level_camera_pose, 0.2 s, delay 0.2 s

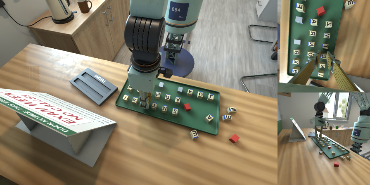R 6 553 323, 0 100 0, -32 0 -95, 27. Camera 592, -4 83 56, 100 5 0
R501638331500600500468500405027

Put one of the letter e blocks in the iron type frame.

R501636331500600500468500405017
